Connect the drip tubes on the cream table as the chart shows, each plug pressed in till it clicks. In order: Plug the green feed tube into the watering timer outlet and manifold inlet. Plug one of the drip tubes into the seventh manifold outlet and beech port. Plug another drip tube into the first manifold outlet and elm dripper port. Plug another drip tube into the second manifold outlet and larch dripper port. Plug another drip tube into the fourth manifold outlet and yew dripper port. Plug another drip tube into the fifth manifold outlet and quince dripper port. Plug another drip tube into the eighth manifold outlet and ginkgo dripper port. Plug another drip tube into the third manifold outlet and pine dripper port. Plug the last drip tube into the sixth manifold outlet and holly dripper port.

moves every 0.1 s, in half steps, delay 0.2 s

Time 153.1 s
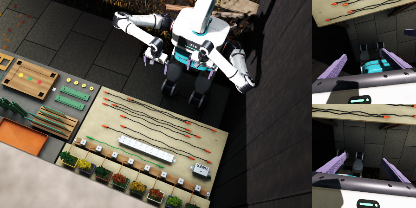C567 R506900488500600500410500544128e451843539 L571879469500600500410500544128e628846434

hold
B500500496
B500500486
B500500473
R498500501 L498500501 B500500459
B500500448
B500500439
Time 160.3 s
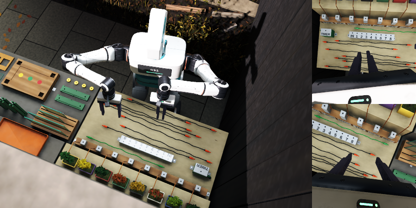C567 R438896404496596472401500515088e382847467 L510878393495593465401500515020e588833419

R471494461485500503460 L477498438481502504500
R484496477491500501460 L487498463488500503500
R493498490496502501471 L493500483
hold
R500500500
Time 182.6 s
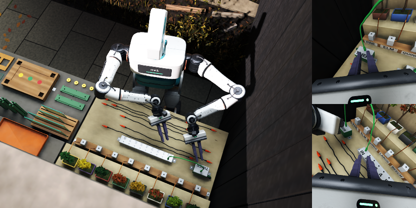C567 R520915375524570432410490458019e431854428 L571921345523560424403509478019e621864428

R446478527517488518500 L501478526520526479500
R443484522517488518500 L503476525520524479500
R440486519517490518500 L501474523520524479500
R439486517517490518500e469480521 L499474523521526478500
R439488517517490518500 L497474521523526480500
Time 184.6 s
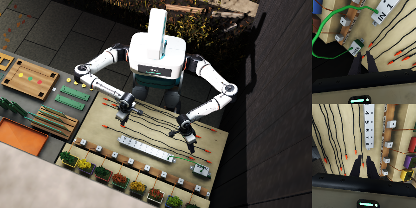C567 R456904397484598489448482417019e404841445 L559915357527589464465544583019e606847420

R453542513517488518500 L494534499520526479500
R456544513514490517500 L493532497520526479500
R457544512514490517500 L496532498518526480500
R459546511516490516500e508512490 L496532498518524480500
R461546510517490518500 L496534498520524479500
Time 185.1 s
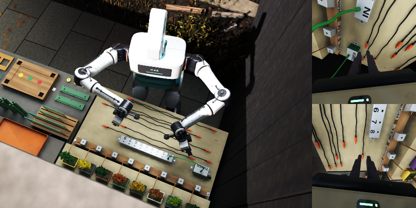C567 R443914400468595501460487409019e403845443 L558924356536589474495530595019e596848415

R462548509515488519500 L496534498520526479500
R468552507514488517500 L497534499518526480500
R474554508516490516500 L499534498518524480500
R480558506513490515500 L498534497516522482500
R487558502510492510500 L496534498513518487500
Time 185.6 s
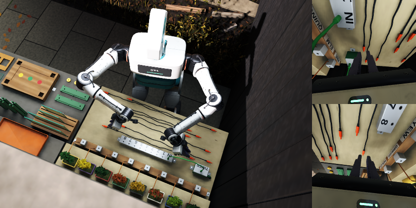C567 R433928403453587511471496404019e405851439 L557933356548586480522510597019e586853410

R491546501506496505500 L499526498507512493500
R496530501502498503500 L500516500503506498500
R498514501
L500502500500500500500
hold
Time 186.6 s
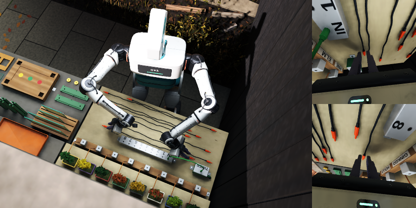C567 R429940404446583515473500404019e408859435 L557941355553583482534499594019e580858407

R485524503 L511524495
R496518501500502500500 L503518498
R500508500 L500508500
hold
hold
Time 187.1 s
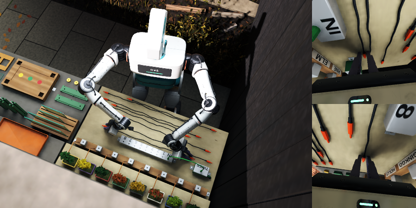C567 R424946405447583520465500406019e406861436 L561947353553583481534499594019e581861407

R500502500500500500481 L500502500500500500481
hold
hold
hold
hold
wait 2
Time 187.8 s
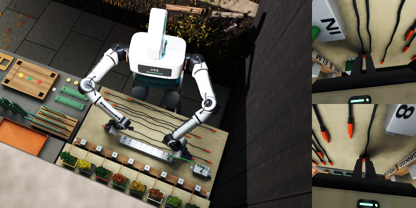C567 R424946405447583520465500406011e406861436 L561947353553583481534500594011e581861407

hold
R502492499499502498500 L495486503501500502500
R506482498495504493500 L488466503500498507500
R512468497487506487500 L475442503498492518500
R515460494480510482500 L466426504499488527500
R516456491477514477500 L456422503500486532500e526462516
R518456490477516477500 L450424501498486533500e520466515
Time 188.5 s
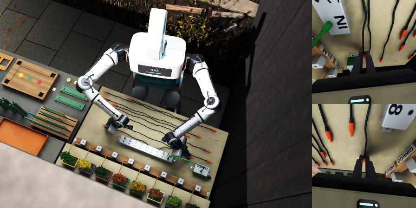C567 R426942404454587515462496408011e403859438 L557938354545587482531504595011e584857408

R521458488477516477500 L444428497497486534500e512472511
R523460487477514477500 L442432496498486533500
R523462484476514475500 L438436494498486533500
R524462481476514475500 L433440495498486536500
R527466479477514477500 L429444492498486536500
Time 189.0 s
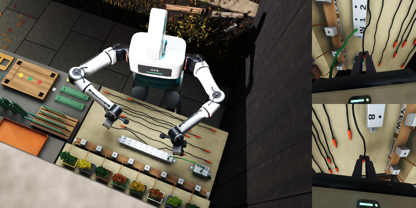C567 R431930401475597499447486416011e392854449 L543918354519597484515513598011e588849412

R530468477477516477500 L428446491498486533500
R532472476476514475500e480496528 L424452491498486533500e488490501
R532474473476514475500 L419456492497486534500
R534478472474514476500 L418458490497486534500
R535482469474514476500 L416464490498486536500
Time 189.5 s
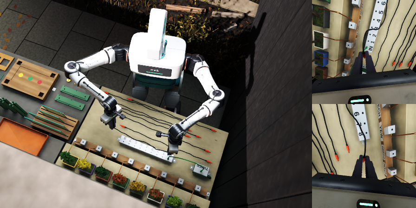C567 R438922396494598481434482427010e386853458 L525904352492598484499516599011e586847412

R536484468476514475500 L413468489498486536500
R536488468477514477500 L412472488497486534500e488506496
R538490467474514476500 L410482489497488534500e487508495
R538494467474514476500 L410490489497488534500e488516493
R538498467476514475500 L408502490498486536500e488524489
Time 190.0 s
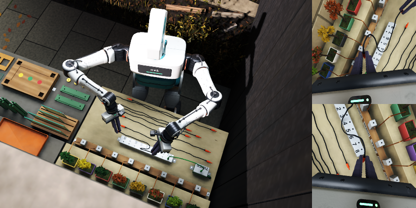C567 R449917387512589457420483443010e382856462 L499894348462590477479515596011e583848411

R538504467476514475500 L410516489498486536500
R536512468474514476500 L417534489497486534500
R536520471474516476500 L427554492497486534500
R529532475476514475500 L445572494497486534500
R522540483477512477500 L465582495497486534500e521556495
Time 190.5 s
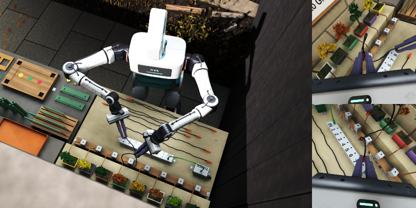C567 R459918378523573435410491458010e381862462 L475898345440573469462508592011e579855408

R513540491482510484500 L480582499496490527500e518550498
R507536495488508489500e499538503 L491574501497494517500e513544501
R501526497494504495500 L498554501500498507500e504530499
R499516498 L501534502
R498508501 L503516501
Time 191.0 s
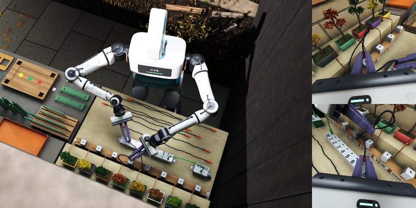C567 R464928374526557422405500468010e380876462 L468919345428557461453500588011e582869407

L500506500
hold
L500500500
hold
R501502497 L502502499
R501508497 L501508497
R499512498 L501512497
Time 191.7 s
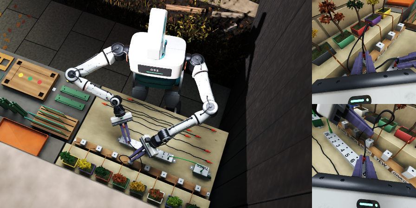C567 R463929374526557422405500468010e380877462 L468922345427557461453500588011e582871407

R499514498 L500514500
R500514500 L500514500
R501512502 L500512500
L500510500
R498508501500500500500
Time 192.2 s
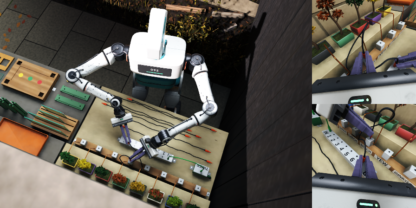C567 R463932374526557422405500468011e381879462 L468924345427557461453500588011e582873407

hold
R500506500
hold
R498512501 L500512500
R499520503 L503520501
R499526503 L503528501
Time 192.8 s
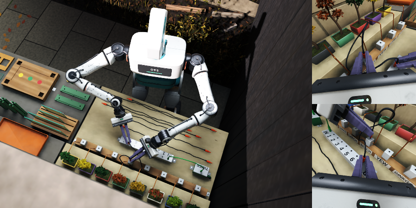C567 R463933374526556421405499468011e381880462 L468925345427556461453500588011e582873407

R498528501 L500530500
R498532501 L500534500
R498536501 L500536500
R498536504 L504536502
R497528507 L507528503
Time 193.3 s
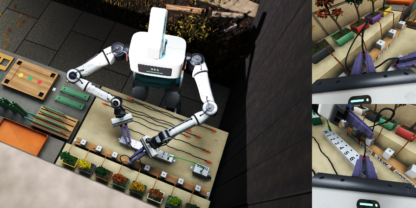C567 R463934374527553420405499468011e381882463 L468926345426554460453501588011e582875407

R496522505 L507522503
R498512504 L504514502
R498504501 L503506501
R498498501 L501498502
R500494500 L501496502
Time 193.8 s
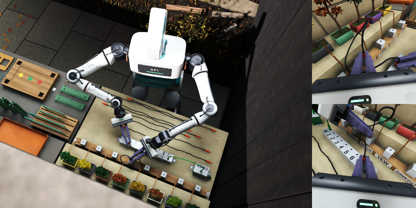C567 R463935374527554420405499468011e381883463 L468927345426554460453500588011e582876407

hold
hold
R500494500500500500510 L501496502500500500510
R500494500500500500508 L501496502500500500508
R500494500497500499500
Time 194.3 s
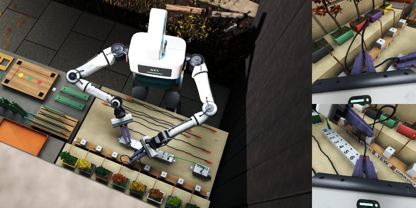C567 R463935374526557422405500468011e381881462 L468927345428557461453500588011e582875407

hold
hold
hold
hold
hold
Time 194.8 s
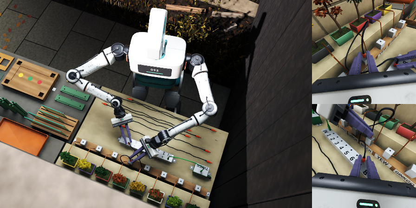C567 R463934374526556422405500468019e381881462 L468926345427557461453500588019e582874407

hold
R497496507 L513490505e517486503
R496490515e491488511 L528478517
R493482524e488484518 L549458532
R488476532e487480523 L563446546
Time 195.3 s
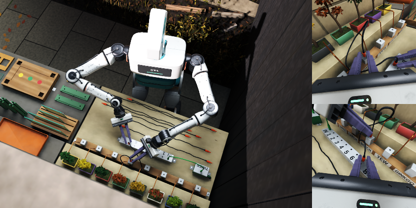C567 R463934375526556422405500468019e380881463 L470925346428557461453500588019e583873407

R489474537504500502500e484478526 L562442559500500500500
R489468537506498505500 L555440569
R489468534513494513500 L545444576
R493468532521490520500 L537448579
R495468528526488524500 L536450577502504492500
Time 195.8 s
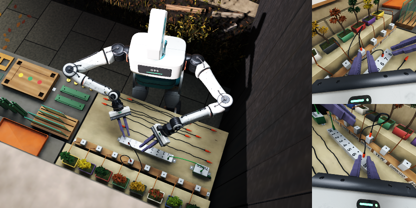C567 R460927384526560424406498467019e377875469 L485910361428556460452500588019e602865414

R496468527526488524500 L538454573502508482500e529454529
R497468524526488524500 L546460560502510472500e520448525
R497468521526488524500 L558468543503512466500e514452524
R502468521525488522500 L570482517504514463500
R504468519524490520500 L579492495504514463500
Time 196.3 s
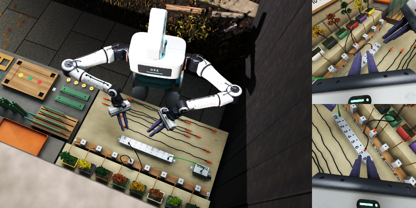C567 R458918392518580442412487455019e379861466 L497898379435567464457507590019e613855423

R502468518523490523500 L580500479504514463500
R502468518523490523500 L580504472503514462500
R502472521524490520500 L579504470503514462500
R503478522524490520500 L577504471501512463500e486480497
R504496519523490523500 L577504471502512464500e483478497
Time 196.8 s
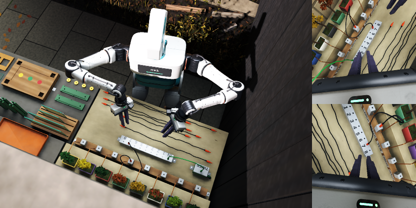C567 R459909397505593463420481443019e388849457 L518897376458587473473516595019e615850426

R502518518523490523500 L580504467501512463500e481480494
R501532512524490520500 L577506467501512463500e479484490
R499536506524490520500 L577508467501512463500e479486490
R498536504522488521500 L578510469501512463500
R499534503522488521500 L576514470501512463500
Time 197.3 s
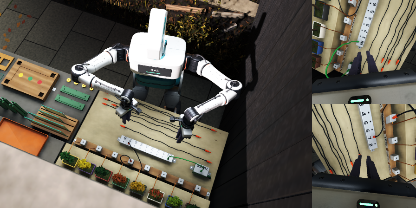C567 R460911402488598484431480431019e399844447 L540898368486597479491520597019e611845425

R501536504522490521500 L572522470501512463500
R501536502522490521500 L568534473502512464500
R501536502522488521500 L564544476502512464500e481502486
R501534502522488521500 L559550477501512463500e478502486
R499534503522490521500e562516470 L554554476501512463500
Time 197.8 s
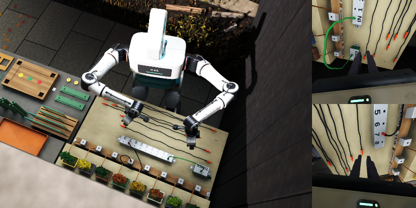C567 R460921402469595503442484420019e413847436 L560904360517597481509518598019e606844422

R498536501522490521500e567510474 L552558477501512463500
R500536500522490521500e571510476 L549560479501512466500
R500534500522488521500e572518478 L545562481501512466500
R500534500522488521500e570526481 L542566483501514466500
R500536500522490521500e573526486 L536570485501514466500
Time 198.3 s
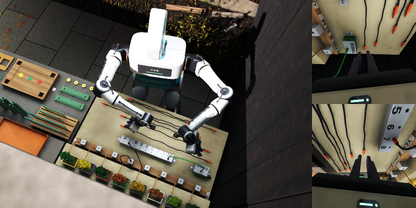C567 R460931403449584518454491412019e430851428 L574920354546586479525510596019e600847417

R502534499517492518500 L527570489501510470500
R502530499513492513500 L516566491501508477500
R500524500507494507500 L507550495500504486500
R500514500502498503500 L503532498
R497506499 L503514501
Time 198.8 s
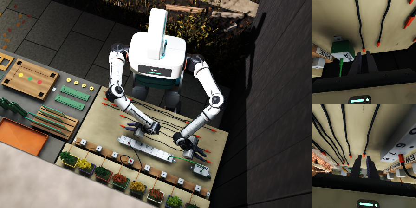C567 R460940403435571527462500408019e448859425 L582938350565571475536499593019e591857411

hold
R500500500
hold
R498500501 L502502499500502500500
R486502505 L514502495
R472506509500502500500 L526504492500502500500e526516506
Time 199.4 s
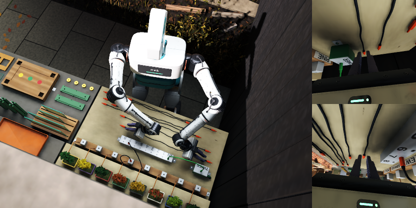C567 R460941403434570527462500407019e449861424 L582941350566570475536500593019e590859410

R469514511 L530514491500502500500
R473522511500502500500 L527524494500502500500
R486524507500502500500 L517522496
R494518502 L506516498
L502508499
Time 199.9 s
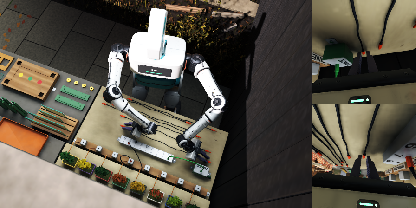C567 R454944405435570528461500408019e443861424 L588944349566570473538499593019e594862411

R500502500
hold
R501502502500500500481 L500502500500500500481
hold
hold
R500502500
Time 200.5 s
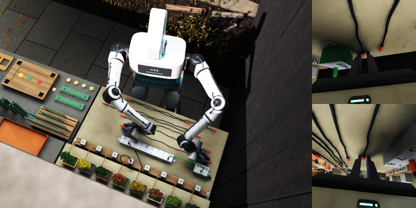C567 R453946405435570528461500408018e443863424 L589946348566570473538500592019e595864411

hold
L500502500
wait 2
R503484498498500497500 L497488502499498503500
R510466493495502493500e493468505 L492472503496494508500
R518450490490506490500 L487456502489486512500
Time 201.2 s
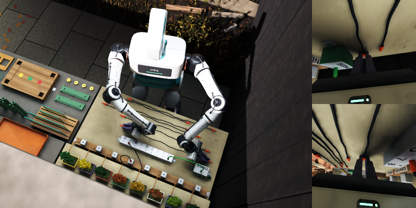C567 R453946405435570528461500408010e443863424 L589946348566570473538500592011e594864411

R521442488485508486500 L487450502485478517500
R523440484483508482500 L483448500484476523500
R526442482485508481500 L483448497484474523500
R528444481485508481500 L482450495483474521500
R529446478485508481500e482460517 L483450492483474521500
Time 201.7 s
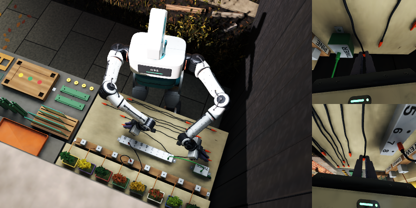C567 R457933403444580523456495410011e437852427 L585935349559576474524514596011e599859413

R530448477483510482500 L482450491481476522500
R532448473483510482500 L480452489481476522500
R534452472483508482500 L479454487484476523500
R534454472485508481500 L477454484484474523500e499480506
R536454471483508482500 L476456483481474522500
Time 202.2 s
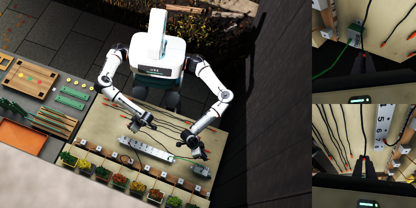C567 R466918396461591514448490415011e433842431 L580922347548583474496532595011e602854416

R538456467482508481500 L475456481481476522500
R540460466482508481500 L475458481483476521500
R540462466483508482500e504482509 L475458478483476521500
R543464463483508482500 L473460478481476522500
R544466462482508481500 L471462476481476522500
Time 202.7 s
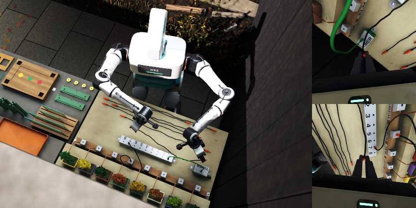C567 R476906388478598501439487422011e431837433 L574909342537588470466543584011e601850417

R544468462482508481500 L469464473483476524500
R543470461482508481500 L468466471483476524500
R547476458483508482500 L467470469481476522500
R548480457483508482500e512496499 L464472469483476521500e479490495
R550486456482508481500e511498498 L463476467483474521500e478490493
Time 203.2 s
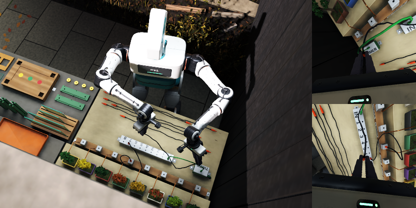C567 R488897378494599486431486429011e433835434 L566899335525589463438545565011e599848416

R550490456482508481500e509504496 L462480465481474522500e480496492
R550500456482506481500e508510494 L459488465481476522500
R553510457482506481500e507514493 L460496462481476522500
R549520459482508481500e503516491 L459510465481476522500
R544532462482508481500e498520489 L461522468481476522500
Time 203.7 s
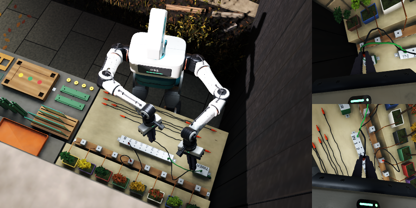C567 R502893366510595471424488436011e437836433 L556893326517587453417538540010e593847414

R536546468482508481500e489522491 L468534474481476522500
R528554474482508481500 L473542478483476524500
R521560481482508481500 L480548485481476525500
R517564486482508481500 L486552490480476524500
R510566490485508481500 L490556492481476522500
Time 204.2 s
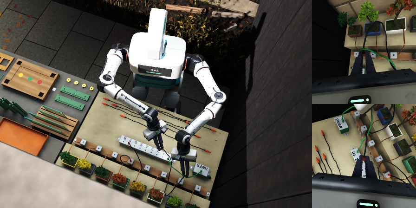C567 R513903356523586454417492444011e436841431 L546900318512581442404523513010e590852411

R505566494485508481500e482522495 L494556495484478523500
R505568497487506485500 L498558497486480519500
R504568499490504490500 L499556498490484514500
R500552500494504495500 L499544498e498518497
R500532500 L499526498499498503500e500506500
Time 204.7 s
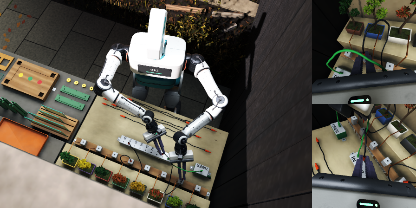C567 R516920354532575441413498451011e431849429 L544914316510573433401505491010e594861411

R500514500500500500500 L498510501
L501504502500500500500
hold
hold
hold
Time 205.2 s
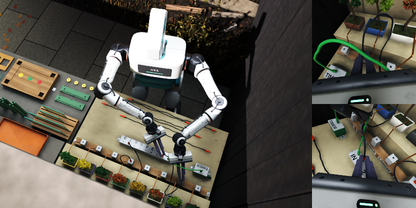C567 R516930354534571438412500452011e431854427 L543922316510572431401500486011e594864410

hold
R500506500 L499504498
R500512500 L499510498
R500514500 L499514498
R499514498 L500514500
R500512500 L500512500
R498510501 L501510502
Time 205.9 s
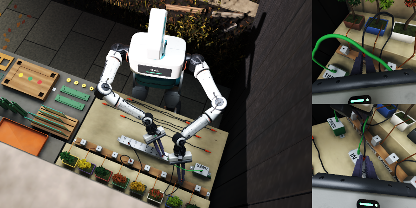C567 R516931354533571439412500452011e431855427 L543923316510572431401500486010e594865410

hold
R498508501
hold
hold
R499516503e504500499 L499516503
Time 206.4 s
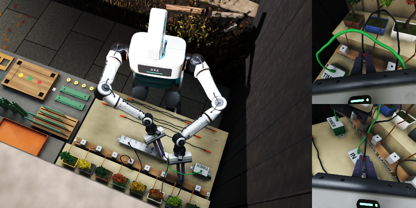C567 R516933354534571438412500452011e431857427 L543925316510571430401499486011e594866410

R499524503 L499524503
R499528503 L499530503
R498530501 L501532502
R498534501 L501534502
R498534501 L501536502
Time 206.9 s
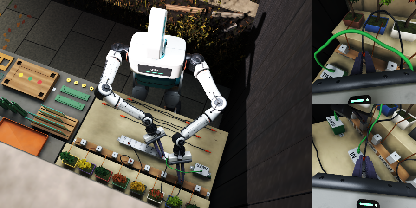C567 R516934354534570437412499452011e431858427 L543926316510570429401500486010e594867410

R496528505 L501532504
R496528508 L500528507
R496520505 L500520507
R498510504 L501512504
R498504504 L501504502
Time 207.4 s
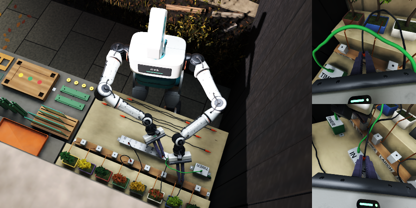C567 R516936354535569436412499452011e431859426 L543928316510569428401499486011e594868410

R498498501 L501498502
R498496501 L501496502
hold
hold
R498496501500500500510 L501496502500500500510
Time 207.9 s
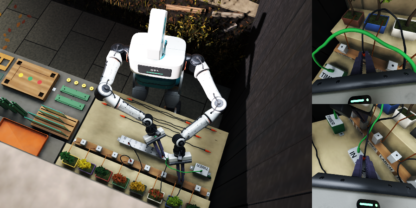C567 R516936354534571438412500452011e431858427 L543928316510571431401500486011e594867410

R499496503500500500508 L501496502500500500509
hold
hold
hold
hold
hold
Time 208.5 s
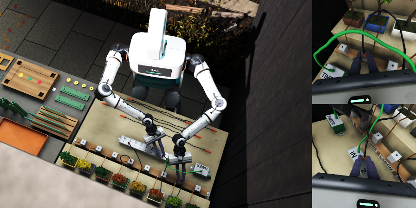C567 R516935354534571439412500452019e431858427 L543927316509572431401499486019e594867410

hold
hold
R493486512 L498490511e504488502
R488470525 L496474527e512476507
R480448545e470452520 L496454547
R476434560503498505500 L497442563
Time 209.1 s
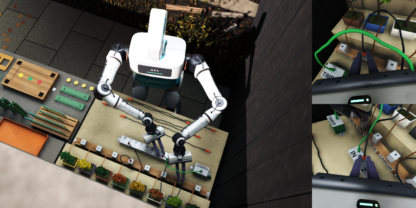C567 R515933356534571439412500452019e430857427 L543925317510572431401500486019e594866410

R482430566512494514500 L503440568
R491434564520492523500 L507446568
R492442566525490526500 L515456565
R486448568526488528500 L518460562
R470458566526486528500 L521462563e532478526
